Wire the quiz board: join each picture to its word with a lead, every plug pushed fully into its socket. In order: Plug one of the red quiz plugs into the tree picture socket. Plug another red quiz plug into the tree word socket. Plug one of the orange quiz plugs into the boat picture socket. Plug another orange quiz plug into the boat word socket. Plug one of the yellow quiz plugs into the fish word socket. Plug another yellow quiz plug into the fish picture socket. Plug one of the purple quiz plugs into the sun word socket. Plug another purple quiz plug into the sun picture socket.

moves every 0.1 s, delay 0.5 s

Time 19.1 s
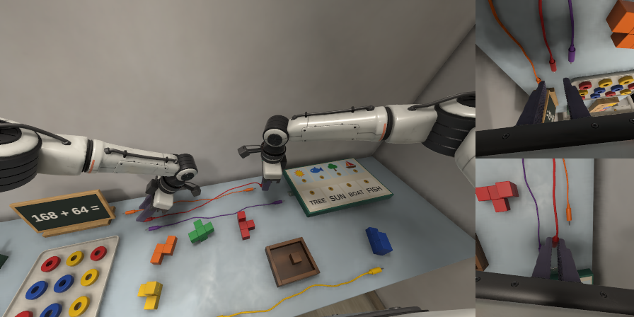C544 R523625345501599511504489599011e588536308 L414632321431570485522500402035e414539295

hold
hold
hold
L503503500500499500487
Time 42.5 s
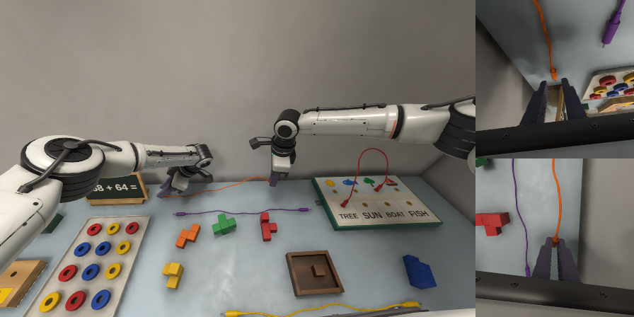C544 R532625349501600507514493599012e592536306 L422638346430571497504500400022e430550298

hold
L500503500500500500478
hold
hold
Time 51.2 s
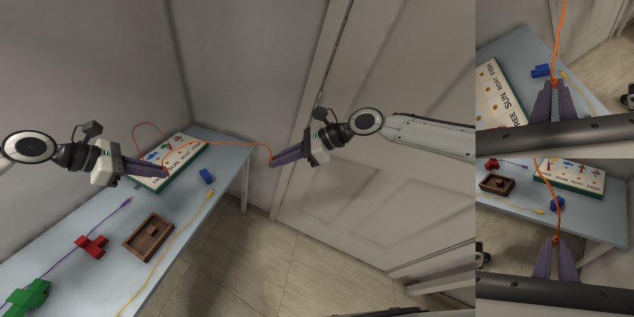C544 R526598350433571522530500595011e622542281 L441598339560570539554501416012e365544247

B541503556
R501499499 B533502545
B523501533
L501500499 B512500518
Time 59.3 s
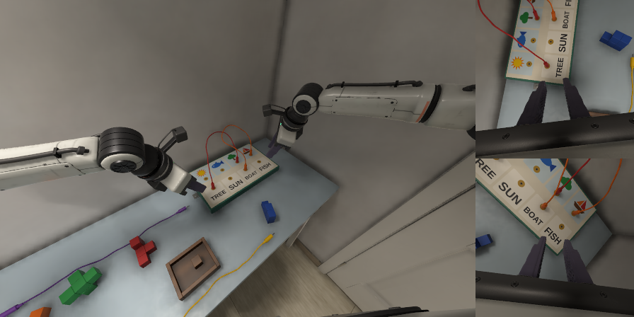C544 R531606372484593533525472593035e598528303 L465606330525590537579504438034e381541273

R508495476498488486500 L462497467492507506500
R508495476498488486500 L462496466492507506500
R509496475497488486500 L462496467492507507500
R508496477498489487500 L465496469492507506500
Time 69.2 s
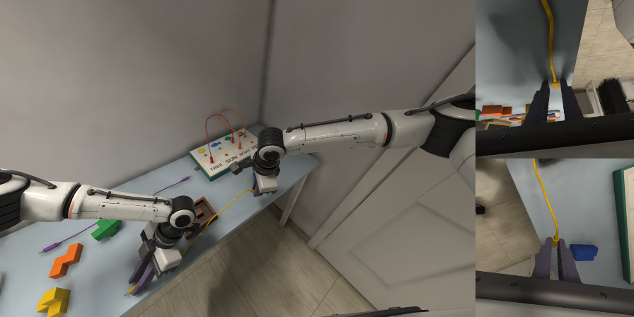C544 R515625339497598520484480597012e587537309 L427643273445571455564501423022e402556287

hold
hold
hold
hold
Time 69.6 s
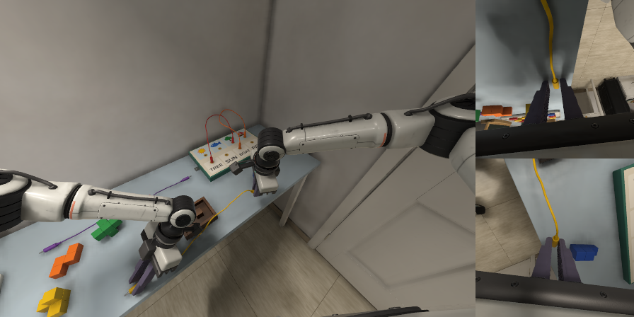C544 R515625339497598520484480597012e587537309 L427643273445570454564500423022e402556287

R500494500499502503500 L499485501504500496500
R500489501499503507500e516494493 L499468502507500492500
R501486500499504509500 L500462504508501489500
R502486500498504509500 L501464506509501488500
R501487501498504509500 L501466509509501487500e469471475
R501487501498504509500 L502469511509501486500
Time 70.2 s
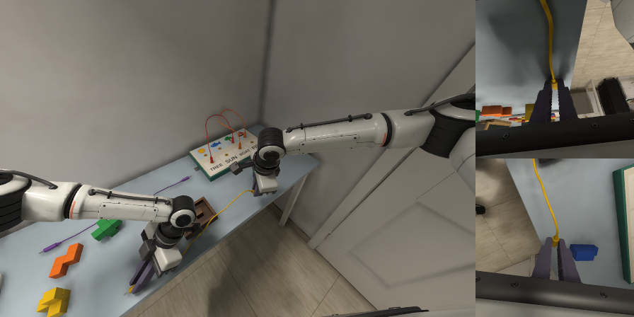C544 R515625339496598519484480597012e587537309 L427642273446571455564500423012e402556287

R502487501498504508500 L503471514510501486500
R502487502499504508500 L503472517510501486500
R502486503499504509500 L503473521510501486500
R502487502498504509500 L504476523510502486500
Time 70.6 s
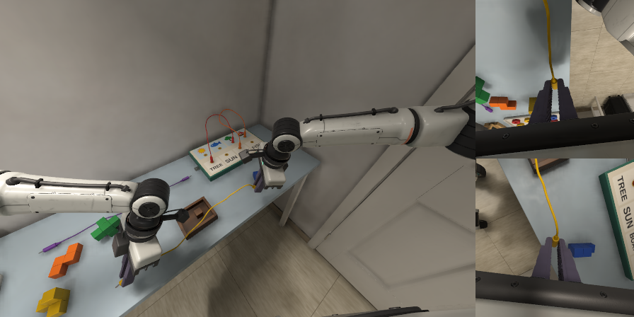C544 R516619339484597518493481598012e595535305 L427626276460585467563500423012e388544280

R503488502498504509500 L505479526511502486500
R503488503499504508500 L506481528511501486500
R503487503499504508500 L506484530510501486500
R503487504498504509500 L506487531510501487500
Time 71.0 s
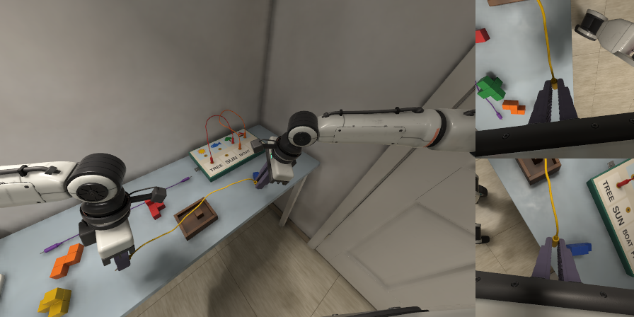C544 R516614340473595517502482598012e602536301 L428614282480596482562498421012e376536267

R504488504498504509500 L507489532511501486500
R505489505499504509500 L508490533511501486500
R506490505499504509500 L507492533511501486500
R506490507499504508500 L507495534511501486500
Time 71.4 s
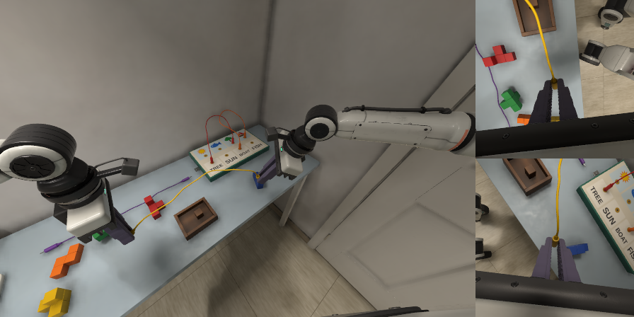C544 R518608341462591517510485598012e609537296 L431605294501600498559498420012e369534254

R507492508498504508500 L508496535511502486500
R508493508498504509500 L508497535511502486500
R509495508499504509500e506504493 L508499535511501486500e499506498
R509497509499504508500e508504490 L509499535511501485500e499507501
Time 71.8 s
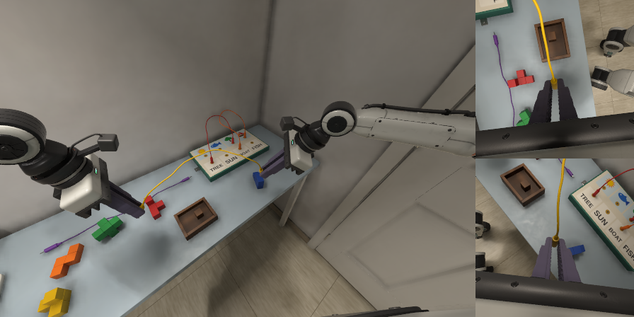C544 R520603343450585518518489598012e615538290 L434600309522597513557498418012e366536248

R509498509499504509500e508507490 L509500535511501485500e502510503
R510500509499504508500 L507501532510501487500
R506501506499503505500 L504501520506500492500
hold
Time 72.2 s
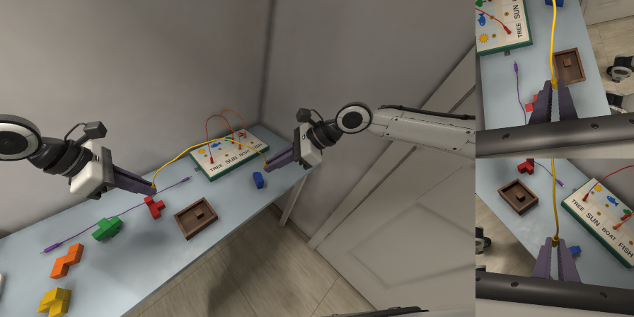C544 R523599346441578519525495597012e619540285 L438598324543586527555499416012e365539245

R500500500 L500500500
hold
hold
hold
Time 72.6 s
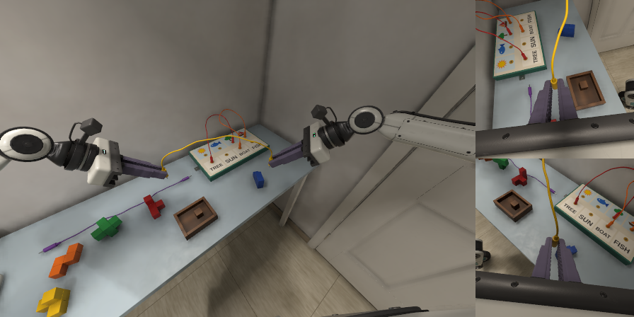C544 R527598350433571522531500595012e622541281 L441598338559571538553500415012e366542247

hold
B504500500
B516500500
B531500501
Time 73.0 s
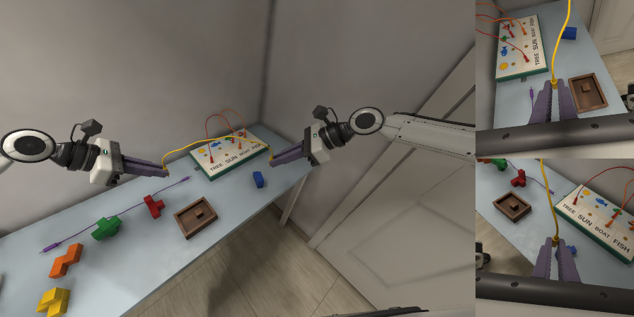C544 R527598350433571522531500595012e623542280 L441598339560570538554500416012e366543247

L500502503 B544500501
B551500501
B553500501
B549500501
B540500501
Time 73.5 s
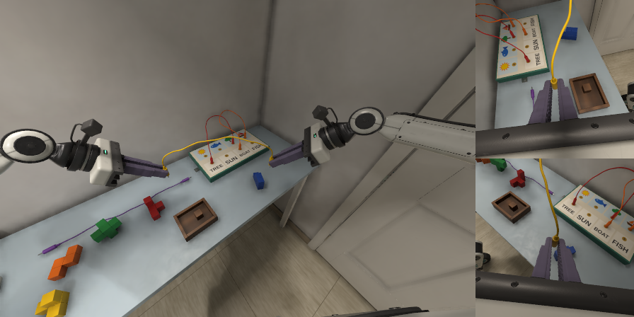C543 R527598351433571522531500595012e623542281 L441597339560570539554501416012e366543248

L500499499501500500500 B526500500
B510500500
hold
hold
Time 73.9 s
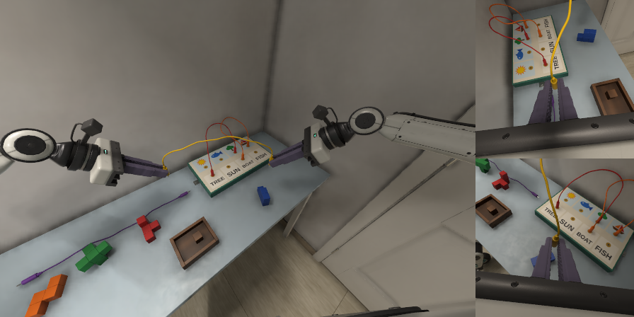C544 R527598350433571522531500595012e623542280 L441598339560570538554500416012e366543247

hold
hold
hold
hold
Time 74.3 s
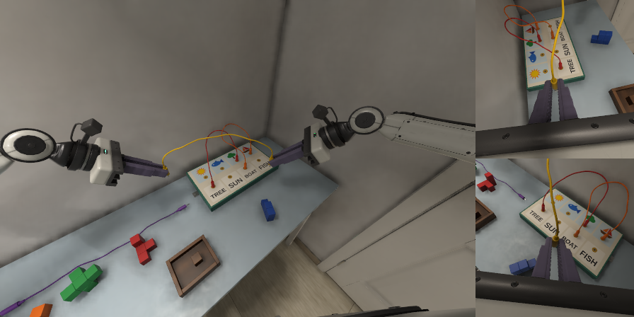C544 R527598350433571521531501595012e623542280 L441598339560570538553500415012e366543246

hold
hold
hold
R503505517500504500500 L509509516500499500500
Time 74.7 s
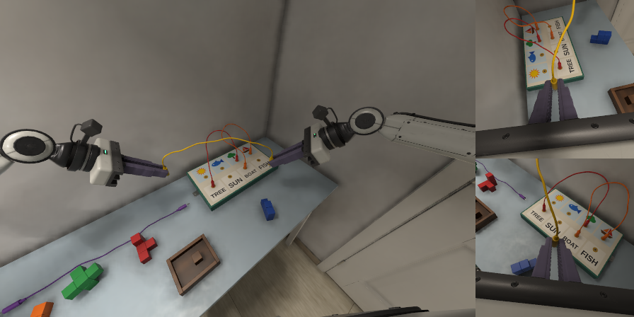C544 R527598350433571522531500595012e623542280 L441598339560570539554501416012e366543247

R506511534500508500500 L519518533500497499500
R507515541500509500500 L522524539499497499500
R507514540500509500500 L520526536500497499500
R507514538500510500500 L518530531500496499500
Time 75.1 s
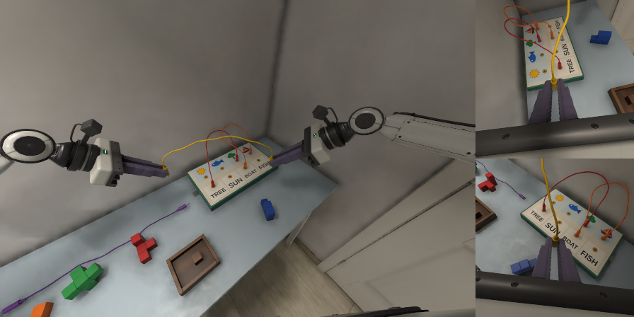C544 R527598350433571522531500595012e623542280 L441598339560570539554501416012e366543247

R507516538501510500500e485504516 L517535526500496500500e521514527
R506520537501509500500e484505516 L518538522500497500500e521515523
R504523534500509500500 L521536519e522517521
R500529525500510500500 L528525521500498500500e527513525
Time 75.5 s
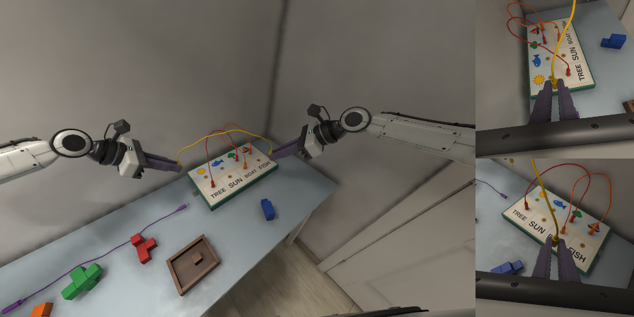C544 R529603364435571528541501591012e619544285 L449606352560570539556499417012e371546258

R497533518501509500500 L535511526e531508526
R492532513501506500500 L537504527e534505526
R487527512 L535502526e535504524
R484518512500501500500 L529501522e531503519
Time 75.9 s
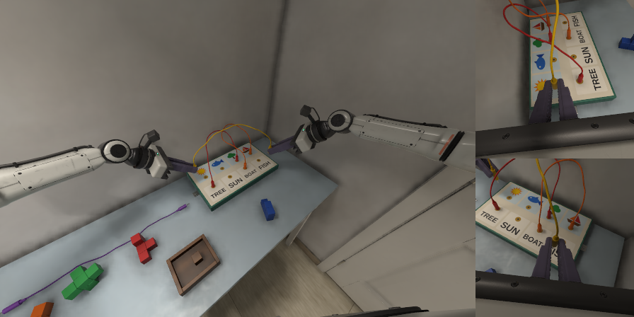C544 R532611381440571537553501585012e612547292 L457621363559570541559498420012e381553271

R486509511 L522500516
R492503506 L511499508
L503500502
hold
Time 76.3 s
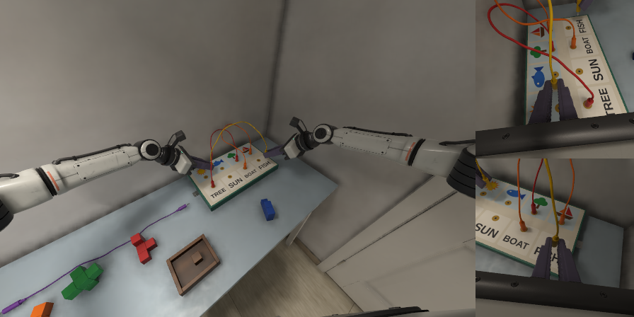C544 R529625389444570543562501579012e605552298 L472627374558570542560498420012e394558282

hold
hold
hold
hold
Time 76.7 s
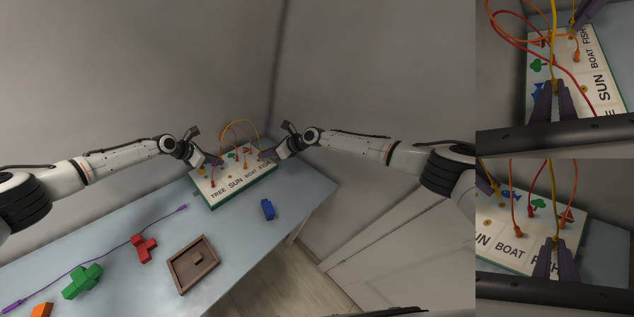C544 R525629392444570544562501578012e598556301 L480627380558570543561498421012e405559288

hold
hold
hold
R499503500 L500505499499500500500
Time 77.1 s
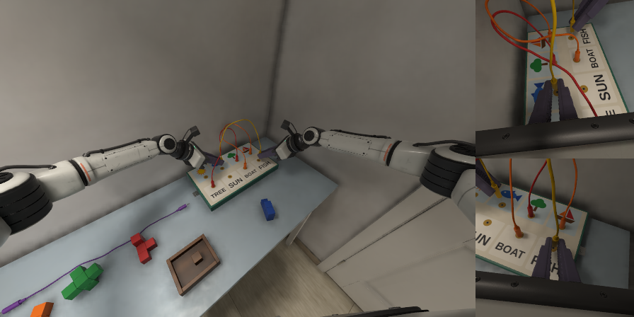C544 R525628392444570544562501578012e598556301 L480627380558570543561498421012e405559288

R498506501 L500510498498500500500
R498507501 L500509498
R500505500 L500506500
R501506499 L500505501
R501508500 L500508500
R501513499499500499500 L499513499499500501500
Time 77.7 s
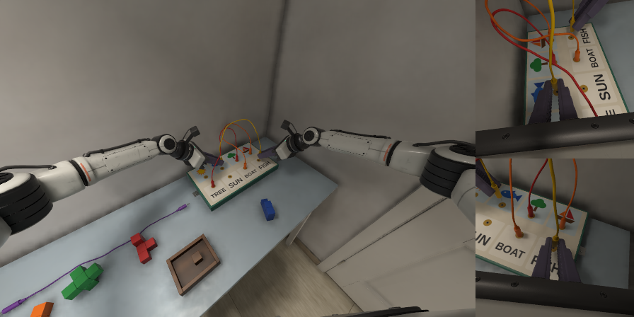C544 R525629392444570544562501578012e598556302 L480628380558570542561498421012e405560288

R501518497497499498500 L498517498498500502500
R502522496496499497500 L498520497497501502500
R502526495 L497524496497501503500
R503525494 L497521496496500503500
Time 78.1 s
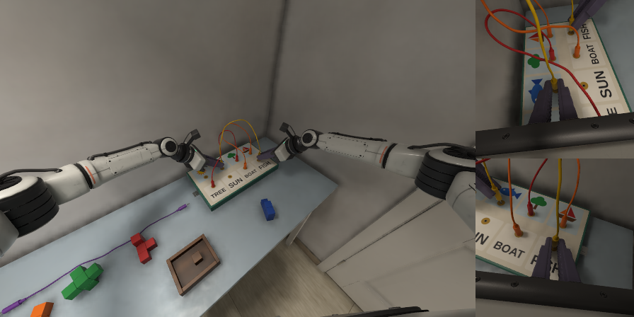C544 R524631393444570544562501578012e597558302 L480631379558570541561497421012e407562288

L497521496
hold
hold
hold
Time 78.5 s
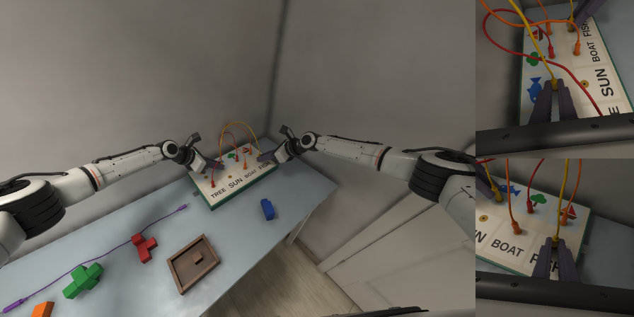C544 R524634394444570544562501578012e595561303 L480634380558570541560497420012e408565289

hold
hold
R501512497497500498500 L498511498497500502500
R500504499498500499512 L499502500499500501512e497493501
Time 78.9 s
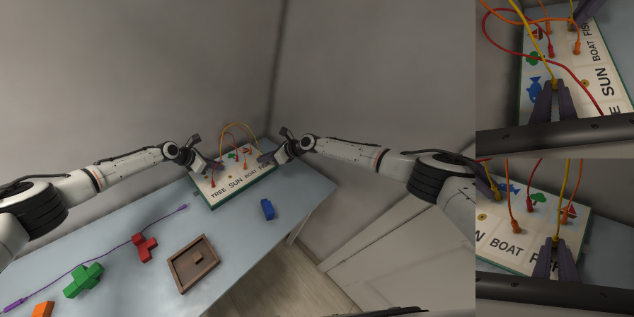C543 R524635394444570544562500578012e595562303 L480634380558570542560497420012e408565289

R500502499499500499500 L500500500e499494502
Le502498502
hold
hold
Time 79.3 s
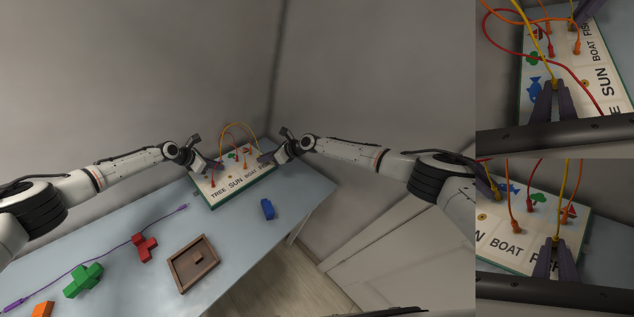C543 R524635394444570544562500578012e595561303 L480634380558570542561497420012e408565289

hold
R501498499 L498499499
R509486494 L490495493
R517472487500499499500e525477490 L480490487
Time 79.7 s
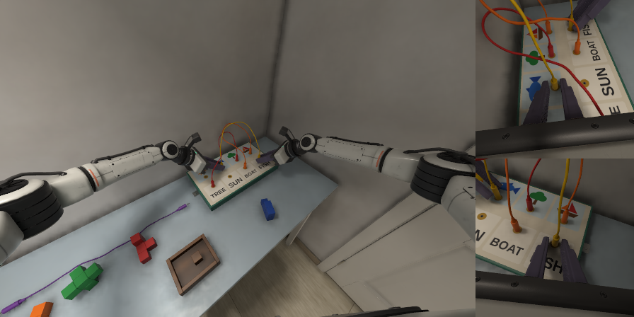C544 R524635392444570544563501578024e596560301 L480634379558570541561497420024e407563288

R519467483498497495500e523469491 L474486482500501501500
R516469482496495490500e513468497 L472486479499502503500
R512472481494494487500 L470486479498503506500
R509473479493493485510 L470485479497504509510e479475490
